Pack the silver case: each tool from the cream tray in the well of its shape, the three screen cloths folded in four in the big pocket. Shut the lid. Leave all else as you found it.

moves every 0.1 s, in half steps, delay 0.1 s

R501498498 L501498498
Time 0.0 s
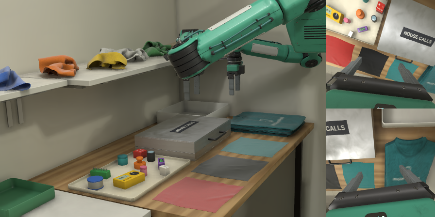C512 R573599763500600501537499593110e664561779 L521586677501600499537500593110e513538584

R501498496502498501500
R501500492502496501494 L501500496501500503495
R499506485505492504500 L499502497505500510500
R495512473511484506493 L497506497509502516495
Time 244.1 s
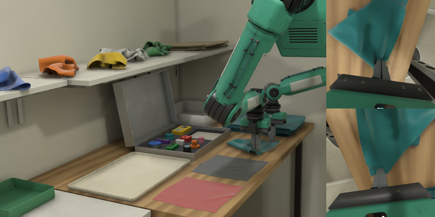C512 R607647724498600497417500556000e696564716 L584645686505600509585500447002e539579599

R500490494499498502500
R499490491499496504500
R500492489497496503500
R500496489497496501500
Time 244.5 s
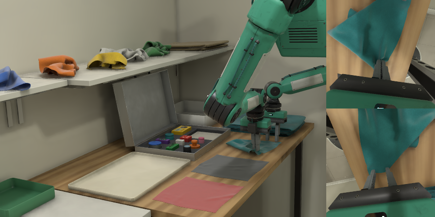C512 R606646723496600496416499554030e697563717 L584645686505600509585500447002e539579599

R501498492
R500498494
hold
R501498496499500502500
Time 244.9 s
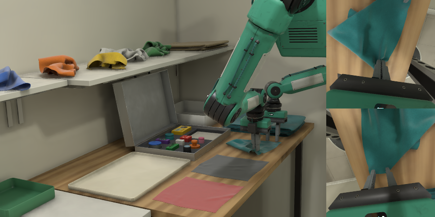C512 R606646722496600495415500553030e697563717 L584645686505600509585500447002e539579599

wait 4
R499498497
hold
hold
hold
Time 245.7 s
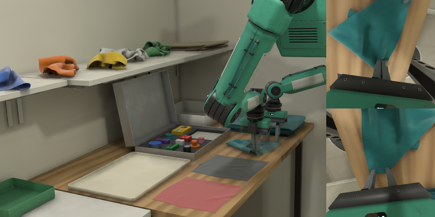C512 R606645722496600495415499553030e698563717 L584645686505600509585500447002e539579599

R501498496
hold
R502500494
R504502495498500499500
R504504495
R504502495
R504502495
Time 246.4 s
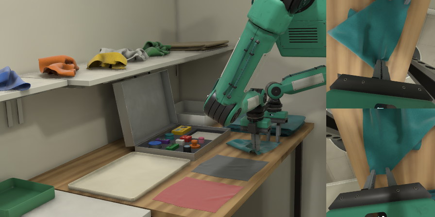C512 R607646722496600494415500553030e698563717 L584645686505600509585500447002e539579599

hold
hold
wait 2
R501502498
R501504498
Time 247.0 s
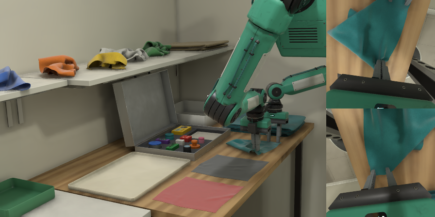C512 R607647721496600494415500553030e698563716 L584645686505600509585500447002e539579599

R501504498
R501502498
R501504498
R501504498500500500496
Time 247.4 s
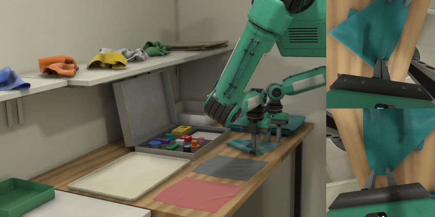C512 R607647721496600494415500553030e698563716 L584645686505600509585500447002e539579599

hold
R501502496
hold
R501504496501500498496
hold
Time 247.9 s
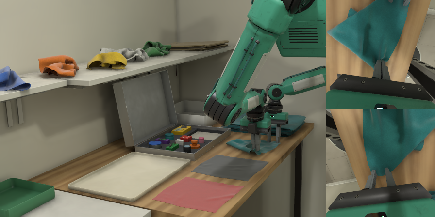C512 R607647721496600494415499553026e698563716 L584645686505600509585500447002e539579599

R501502496
hold
R501502496498500499496
R501504496
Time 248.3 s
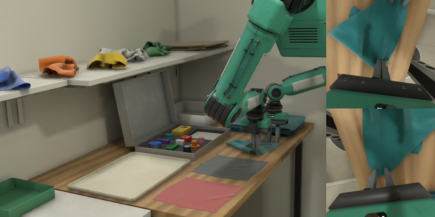C512 R607647721496600495415500553022e697563716 L584645686505600509585500447002e539579599

hold
hold
R503502497500500500496
hold
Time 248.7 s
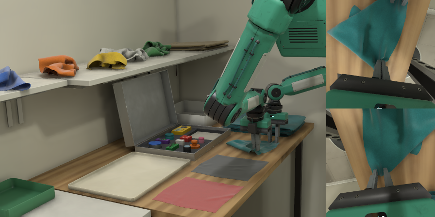C512 R607647721496600494415500553014e697563716 L584645686505600509585500447002e539579599

hold
R501504496
R501504496500500500493
R503504497500500500493
R503502497498500499495
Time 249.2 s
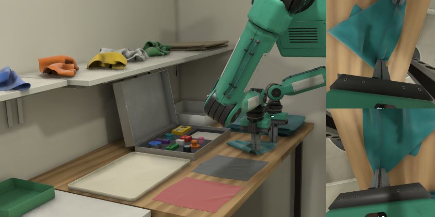C512 R607647721496600495415500553005e697563716 L584645686505600509585500447002e539579599

hold
R501504498
hold
hold
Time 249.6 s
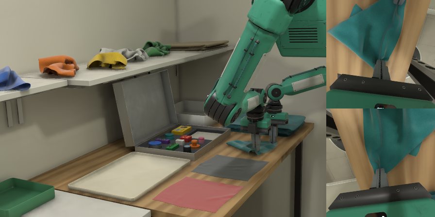C512 R607647721496600494415500553002e697563717 L584645686505600509585500447002e539579599

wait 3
R501500498 L500494500
R501496498 L500488500
R498484499 L502480501
R496470501502500501500 L503472499497500501500
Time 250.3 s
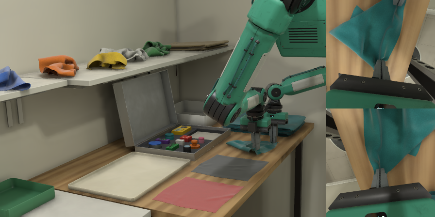C512 R607647721496600494415500553002e697563717 L584643686505600508585500447002e539579599

R493462502 L499462502497500503500
R490458505 L494458504497500503500
R487454508 L487454508499500504500
R482450509501500503500 L479450512
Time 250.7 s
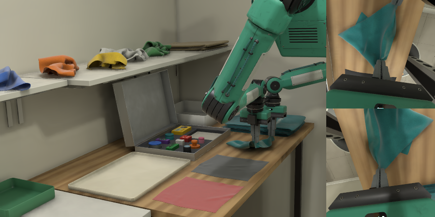C512 R605639723496600495415499553002e698561719 L583635687503600507585501447002e538577601

R477446511e492496516 L476448513501500503500
R474444514501498503500e488498517 L476448513503502503500
R471442515503498503500 L474446514502500505500
R473444516503500503500 L474448514502500505500
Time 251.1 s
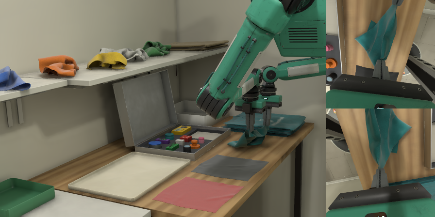C512 R600627726494600495415497553002e696560723 L578624691501600508585504447002e534574604

R473444516502500505500 L476448515
R471444515502500505500 L474448514503500503500
R469446516503500503500 L471452515502500505500
R468448518503500503500e472506520 L468454518502500505500
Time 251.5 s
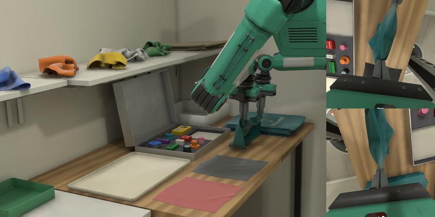C512 R594615729491600498415493553002e693559728 L572613694498600510585507447002e530570607

R465450521502500505500e471508517 L465456520503500503500
R460452522502500505500 L464456519502500505500
R460454522502500505500 L463458521502500505500
R460454522502500505500 L465458521502500505500
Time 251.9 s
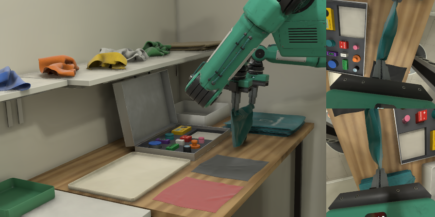C512 R586605734488599499415490552002e686560732 L564604699495599511584510447002e526566610

R463458521502500505500 L469462516503500503500
R469464516503500503500 L474468512503500503500
R480476510503500503500 L483480507503500503500
R490486503 L492488504
